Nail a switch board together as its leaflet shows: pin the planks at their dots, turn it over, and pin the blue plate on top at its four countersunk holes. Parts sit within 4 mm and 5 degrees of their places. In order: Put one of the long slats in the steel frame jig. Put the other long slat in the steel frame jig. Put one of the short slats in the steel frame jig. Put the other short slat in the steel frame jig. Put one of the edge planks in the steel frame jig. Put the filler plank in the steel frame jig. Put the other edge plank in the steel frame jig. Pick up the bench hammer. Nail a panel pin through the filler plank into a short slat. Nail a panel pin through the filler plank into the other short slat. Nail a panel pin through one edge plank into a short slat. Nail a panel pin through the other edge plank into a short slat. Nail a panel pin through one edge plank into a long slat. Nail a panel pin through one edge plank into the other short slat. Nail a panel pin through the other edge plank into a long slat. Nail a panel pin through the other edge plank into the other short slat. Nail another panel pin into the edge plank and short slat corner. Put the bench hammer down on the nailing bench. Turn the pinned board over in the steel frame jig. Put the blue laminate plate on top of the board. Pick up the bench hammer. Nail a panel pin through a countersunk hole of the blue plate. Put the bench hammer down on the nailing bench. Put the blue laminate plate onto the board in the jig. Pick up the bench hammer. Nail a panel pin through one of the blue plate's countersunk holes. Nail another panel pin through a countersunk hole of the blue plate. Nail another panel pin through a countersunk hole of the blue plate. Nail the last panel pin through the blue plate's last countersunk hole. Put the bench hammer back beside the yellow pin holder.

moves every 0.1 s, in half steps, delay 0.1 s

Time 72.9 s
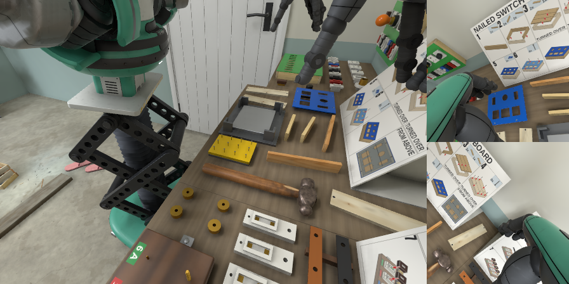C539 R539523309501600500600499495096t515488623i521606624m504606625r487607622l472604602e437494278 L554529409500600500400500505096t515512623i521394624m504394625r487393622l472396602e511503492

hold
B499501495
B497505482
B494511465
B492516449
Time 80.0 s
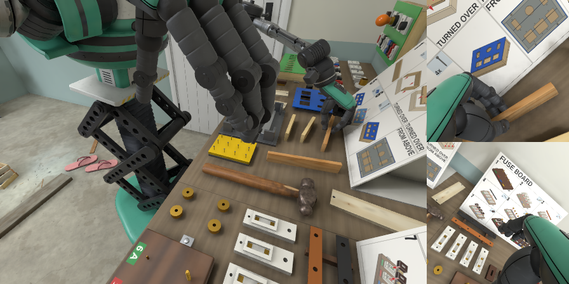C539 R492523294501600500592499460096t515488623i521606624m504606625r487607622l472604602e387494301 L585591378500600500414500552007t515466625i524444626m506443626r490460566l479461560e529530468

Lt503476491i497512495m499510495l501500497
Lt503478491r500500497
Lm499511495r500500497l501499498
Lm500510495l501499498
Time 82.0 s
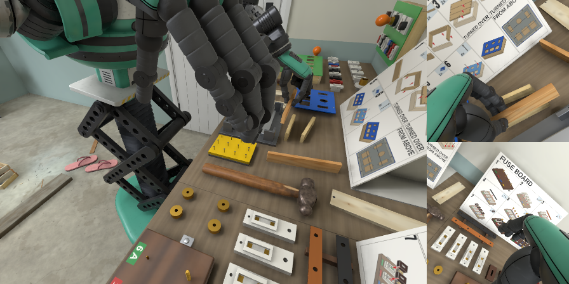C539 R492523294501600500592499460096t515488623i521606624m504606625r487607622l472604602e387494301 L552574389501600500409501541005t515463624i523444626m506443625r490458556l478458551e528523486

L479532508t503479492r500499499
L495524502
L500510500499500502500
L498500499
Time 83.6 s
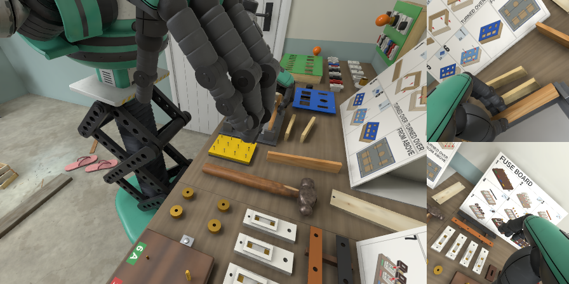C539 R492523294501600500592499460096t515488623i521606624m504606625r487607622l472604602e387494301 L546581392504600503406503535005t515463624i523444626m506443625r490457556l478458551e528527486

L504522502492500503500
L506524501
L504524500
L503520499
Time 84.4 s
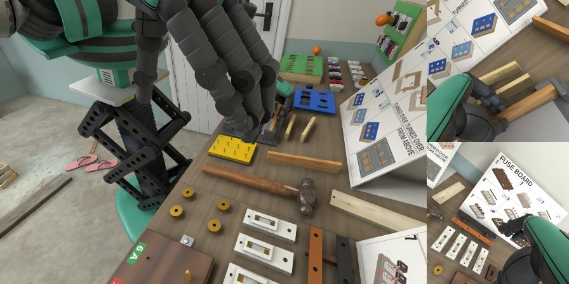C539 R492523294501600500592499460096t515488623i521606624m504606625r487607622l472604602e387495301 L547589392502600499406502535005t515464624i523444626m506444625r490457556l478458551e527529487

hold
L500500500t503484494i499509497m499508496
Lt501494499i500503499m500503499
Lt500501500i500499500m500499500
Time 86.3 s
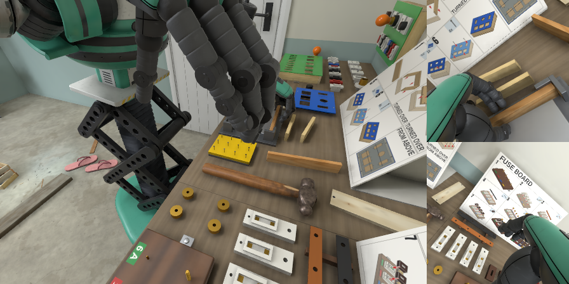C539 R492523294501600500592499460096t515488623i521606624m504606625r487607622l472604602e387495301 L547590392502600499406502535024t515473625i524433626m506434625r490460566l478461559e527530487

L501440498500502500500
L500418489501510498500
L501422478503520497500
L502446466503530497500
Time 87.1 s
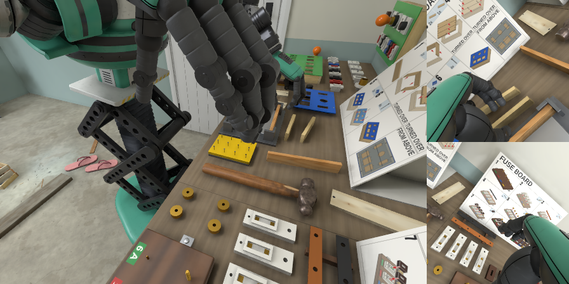C539 R492523294501600500592499460096t515488623i521606624m504606625r487607622l472604602e387494301 L547573384505600501419504558030t514476625i524431626m506431625r490460566l478461559e529522484

L503500458502540495500
L501500457502540495500
L502500455502540495500
L502500455502540495500
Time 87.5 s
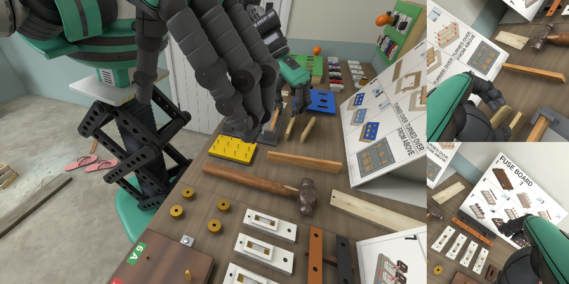C539 R492523294501600500592499460096t515488623i521606624m504606625r487607622l472604602e387494301 L548573375509600501439505579030t514476625i524431626m506431625r490460566l478461559e530522480

L503500458502540496500
L503500458502540496500e504490471
L501500457502540495500
L503500458502540495500
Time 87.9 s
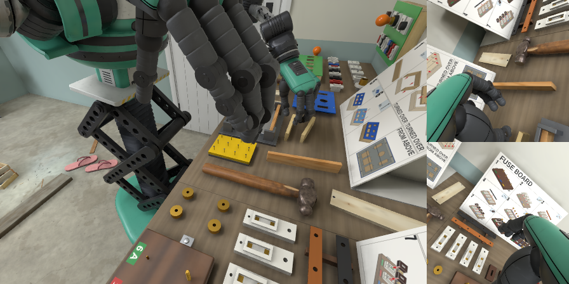C539 R492523294501600500592499460096t515488623i521606624m504606625r487607622l472604602e387494301 L549574366512599500463504593030t514476625i524431626m506431625r490460566l478461559e531521473

L503502458502540495500
L503500458502542495500
L501500457502542495500
L501500457502540495500
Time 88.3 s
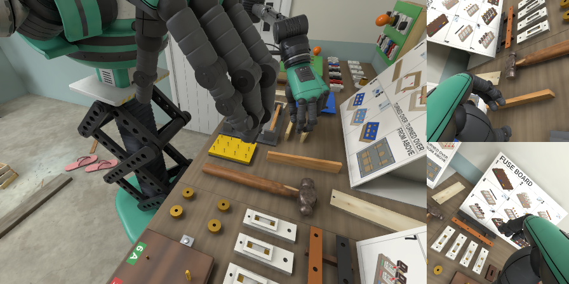C539 R492523294501600500592499460096t515488623i521606624m504606625r487607622l472604602e387494301 L549574357516599499491503600030t514476625i524431626m506431625r490460566l478461559e531521465

L503504458502540495500
L507512459502538495500
L509524465502532496500
L512534477502520496500
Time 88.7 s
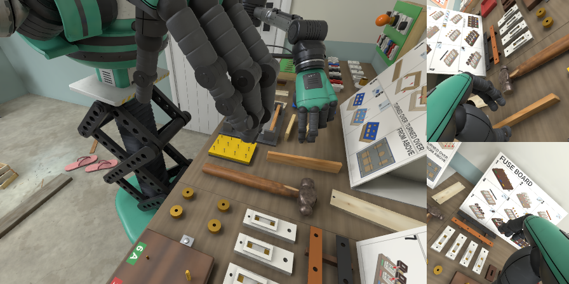C539 R492523294501600500592499460096t515488623i521606624m504606625r487607622l472604602e387494301 L550575348519598496519500598030t514476625i524431626m506431625r490460566l478461559e529523455

L511538490
L508524497
hold
L502500501
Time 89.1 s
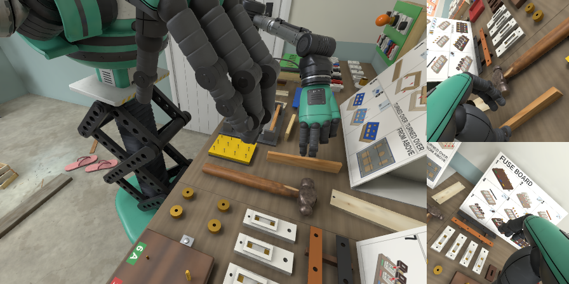C539 R492523294501600500592499460096t515488623i521606624m504606625r487607622l472604602e387494301 L552582345519598496528499596030t514476625i524431626m506431625r490460566l478461559e527526449

hold
hold
L500522500e498504499
L502544501e495514496
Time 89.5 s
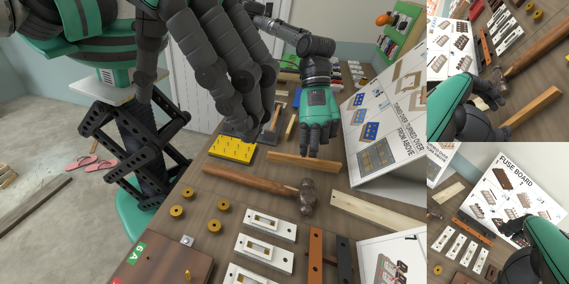C539 R492523294501600500592499460096t515488623i521606624m504606625r487607622l472604602e387494301 L553582345520598495528499596030t514476625i524431626m506431625r490460566l478461559e527526449

L501552503
L500542500
L500526500
hold
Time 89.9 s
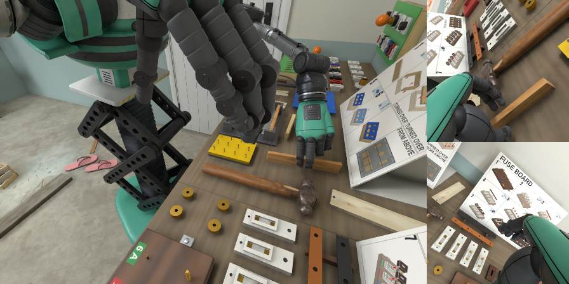C539 R492523294501600500592499460096t515488623i521606624m504606625r487607622l472604602e387494301 L553592345520598495528499596030t514476625i524431626m506431625r490460566l478461559e526530448

hold
L499500502
hold
Lt501493500i500507500m500505500
hold
Lt500494500i500508499m500506500
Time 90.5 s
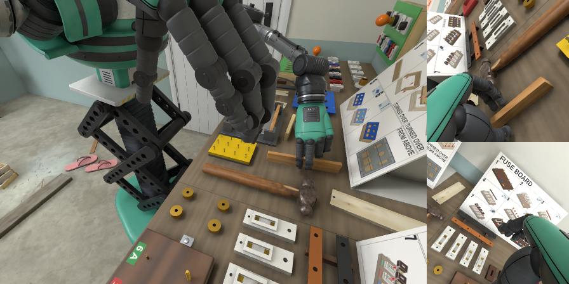C539 R492523294501600500592499460096t515488623i521606624m504606625r487607622l472604602e387494301 L553592345520598495528499596028t515475625i524432626m506432626r490460566l478461559e526531448

Lt500495500i500508499m500506500
Lt500495500i500507500m500506500
Lt500495500i500505500m500506500
Lt500494500i500506500m500506500
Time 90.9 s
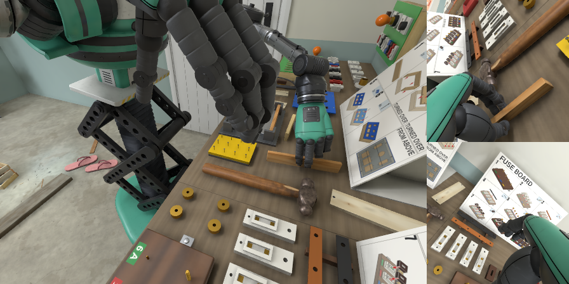C539 R492523294501600500592499460096t515488623i521606624m504606625r487607622l472604602e387494301 L553592345520598495528499596011t515467625i524442626m506440626r490460566l478461559e526531448

Lt500499499i499501499m500506499
Lt500495499i499504499m500502499
Lt501486495i498507497m499505497r500500498l501499498
Lt502477492i498510496m499507496r500500497
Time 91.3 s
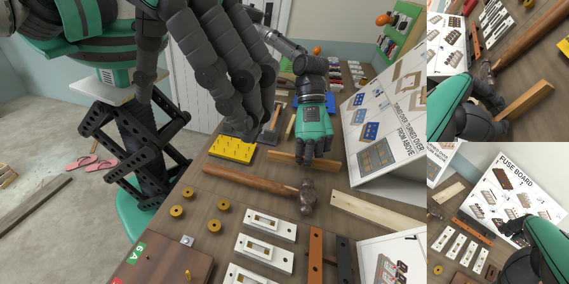C539 R492523294501600500592499460096t515488623i521606624m504606625r487607622l472604602e387494301 L553592345520598495528499596007t515466625i524444626m507444626r490460566l478461559e526531448

Lt502476490i497512495m499509495l501499497
Lt503477491m499510495r500500497
Lr500500497l500500498
Ll500500498
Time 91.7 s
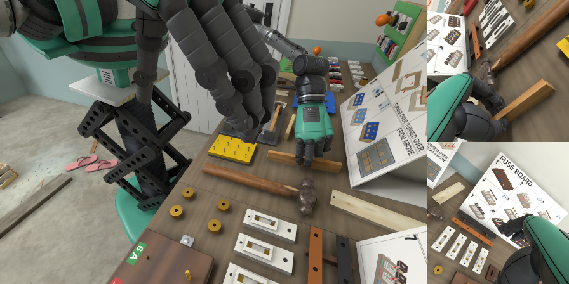C539 R492523294501600500592499460096t515488623i521606624m504606625r487607622l472604602e387494301 L553592345520598495528499596005t515464624i523445626m506444625r490460563l479460556e526531448

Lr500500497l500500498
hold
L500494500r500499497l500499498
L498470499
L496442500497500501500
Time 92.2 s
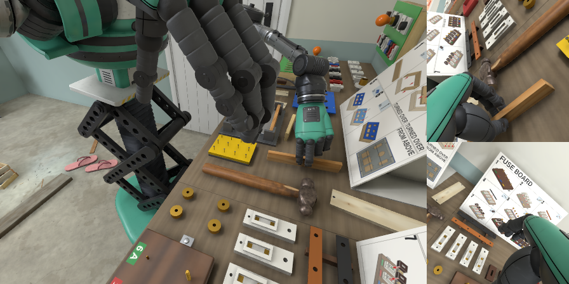C539 R492523294501600500592499460096t515488623i521606624m504606625r487607622l472604602e387494301 L553592345520598495528499596005t515464624i523445626m505444625r490459559l478460554e526530448

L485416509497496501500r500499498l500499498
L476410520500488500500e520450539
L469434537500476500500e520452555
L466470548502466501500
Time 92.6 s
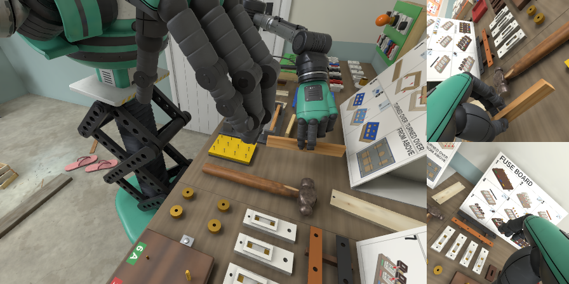C539 R492523294501600500592499460096t515488623i521606624m504606625r487607622l472604602e387494301 L550578347520598495524500597005t515464624i523445626m505444625r490458556l478458551e529524453

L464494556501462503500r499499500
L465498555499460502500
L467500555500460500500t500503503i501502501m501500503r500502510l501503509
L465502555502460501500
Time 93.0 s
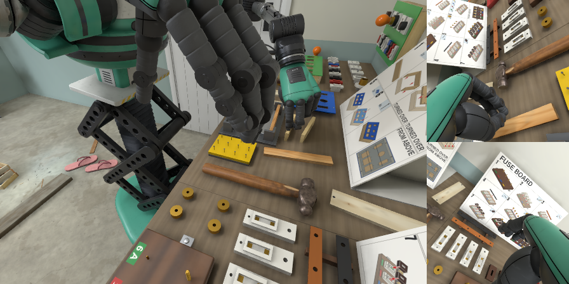C539 R492523294501600500592499460096t515488623i521606624m504606625r487607622l472604602e387494301 L544574357520598500499501600000t515455622i523448624m505449623r490458556l478458551e531519466

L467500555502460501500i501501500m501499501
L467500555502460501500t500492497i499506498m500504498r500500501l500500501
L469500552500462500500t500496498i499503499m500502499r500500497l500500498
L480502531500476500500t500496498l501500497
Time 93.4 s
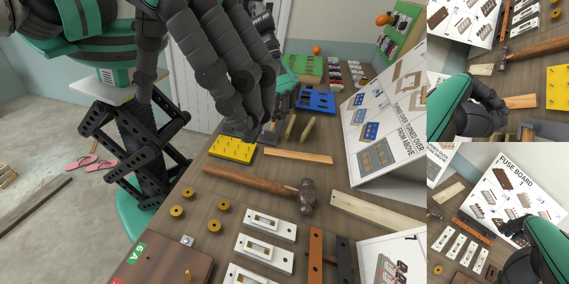C539 R492523294501600500592499460096t515488623i521606624m504606625r487607622l472604602e387494301 L537574369520598505472501596000t515457625i524449626m506449625r490460566l479461560e531519474

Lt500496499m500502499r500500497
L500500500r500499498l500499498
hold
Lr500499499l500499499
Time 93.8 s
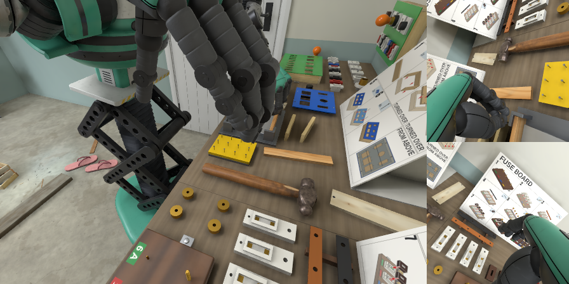C539 R492523294501600500592499460096t515488623i521606624m504606625r487607622l472604602e387494301 L534574373519598507462501592000t515458624i524449626m506450625r490460562l479461556e531519476

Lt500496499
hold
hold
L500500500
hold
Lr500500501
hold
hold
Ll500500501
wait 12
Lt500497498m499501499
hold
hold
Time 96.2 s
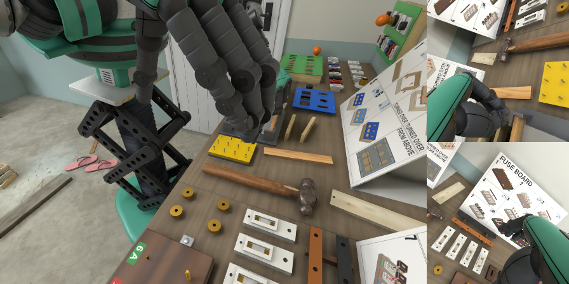C539 R492523294501600500592499460096t515488623i521606624m504606625r487607622l472604602e387494301 L534574373519598507462501592000t515458624i524449626m506449625r490459562l478460556e531519476

L515500491500508500500t500497499i500501499
L531502479499518502500t500507501i501491501m501491501r500500501l500500501
L546504465501528503500t500520501i502481501m501483501r500500502l500501502
L555506459500534504500t500525501i500476500m500479500l501501503
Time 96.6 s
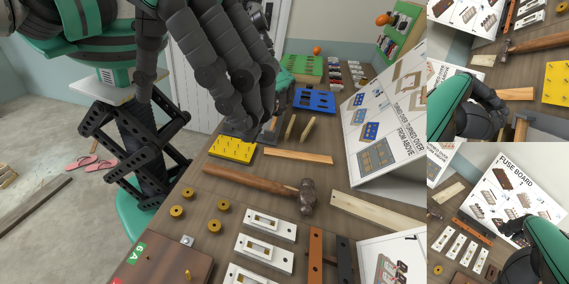C539 R492523294501600500592499460096t515488623i521606624m504606625r487607622l472604602e387494301 L537574371519598506467500594000t515458624i524448625m506448625r490459562l478460557e531519476

L561504455498536504500t500520500i499484499m500480500r500500502
L563502456498536504500i498489499r500500502l500500501
L563502456498538504500
L565506456499538502500i500497500r500501501
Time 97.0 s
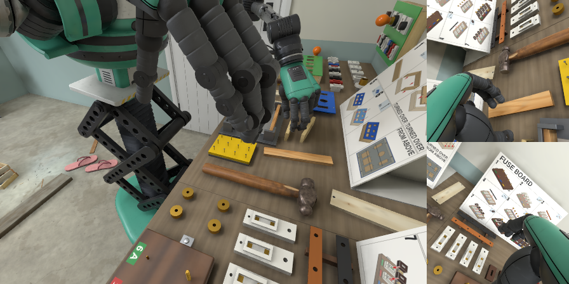C539 R492523294501600500592499460096t515488623i521606624m504606625r487607622l472604602e387494301 L549575362517598503491499600044t515483625i524425625m506423625r490459565l479461559e531520469

L565508456499538502500
L560514457499536502500
L548534466499528502500
L532556477500518500500
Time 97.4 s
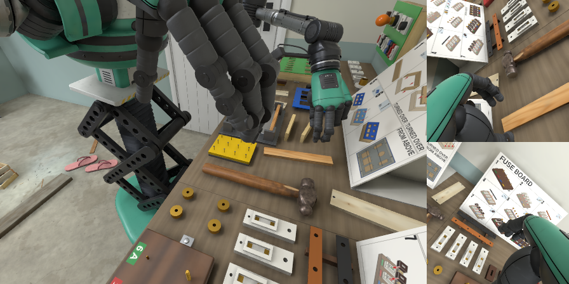C539 R492523294501600500592499460096t515488623i521606624m504606625r487607622l472604602e387494301 L562577353515599499517499599048t515485625i524422625m506422625r490460566l478461559e529523454

L517556490498510499500
L507544499e492514483
L503524503
L502508501
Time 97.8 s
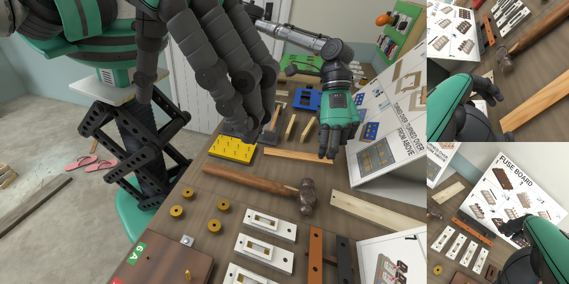C539 R492523294501600500592499460096t515488623i521606624m504606625r487607622l472604602e387494301 L566587350513599497526500597048t515485625i524422625m506422625r490460566l478461559e525528444

hold
hold
hold
L500514500
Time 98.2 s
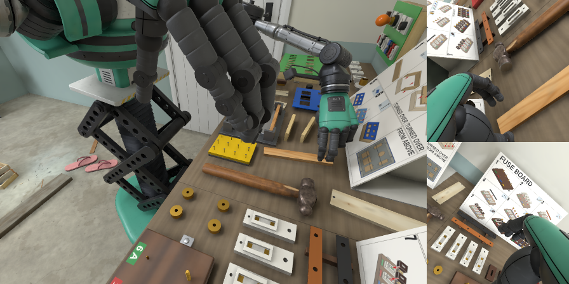C539 R492523294501600500592499460096t515488623i521606624m504606625r487607622l472604602e387494301 L566588350514599497526500597048t515485625i524422625m506422625r490460566l478461559e525528444

L500530500
L500538500
L502530501501498498500
L500518500
